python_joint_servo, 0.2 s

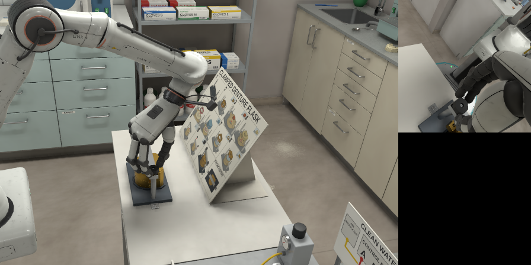R joints -5 29 89 -48 121 127, 523 -9 126, -1 1 -100, -96 -29 0, 29, tips 15 42 176, 34 91 178, 9 94 178, -15 60 80, -32 59 73. Torso joints 522. Base. Camera 225 -909 824, 37 77 -52, 91 -40 6
arm.servo_j([-0.080, 0.514, 1.559, -0.845, 2.111, 2.222])
arm.gripper.move(0.029)
arm.move_thumb(0.015, 0.042, 0.176)
arm.move_index(0.034, 0.091, 0.178)
arm.move_middle(0.009, 0.094, 0.178)
arm.move_ring(-0.015, 0.060, 0.080)
arm.move_little(-0.032, 0.059, 0.073)
torso.move(0.522)
base.move(0.000, 0.000, 0.000)

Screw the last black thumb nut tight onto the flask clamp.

arm.servo_j([-0.080, 0.514, 1.560, -0.845, 2.109, 2.220])
arm.gripper.move(0.042)
arm.move_thumb(0.019, 0.035, 0.176)
arm.move_index(0.034, 0.100, 0.177)
arm.move_middle(0.009, 0.099, 0.178)
arm.move_ring(-0.015, 0.058, 0.087)
arm.move_little(-0.030, 0.056, 0.079)
